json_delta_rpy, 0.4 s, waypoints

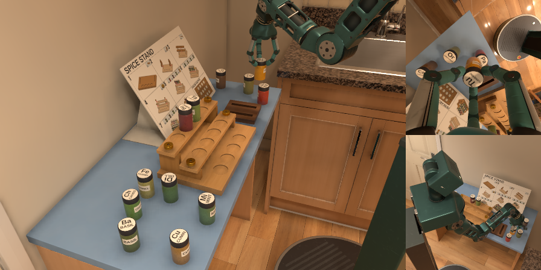R 547 41 167, 0 0 -100, -91 41 0, 36, tips 0 -26 152, 23 13 152, -24 14 152. Base. Camera -411 803 680, 72 -38 -57, -49 -87 -3

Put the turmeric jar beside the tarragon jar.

{"arm": {"position": {"x": -31.7, "y": 100.9, "z": 18.1}, "rotation": {"roll": -0.1, "pitch": 0.4, "yaw": -2.5}, "grip": 0.15, "thumb": {"thumb_x": 0.0, "thumb_y": 9.9, "thumb_z": -4.1}, "index": {"index_x": -13.8, "index_y": -7.9, "index_z": -5.8}, "middle": {"middle_x": 13.8, "middle_y": -7.9, "middle_z": -5.8}}, "base": {"forward": 0.2, "left": 0.0, "turn_left": 0.0}}
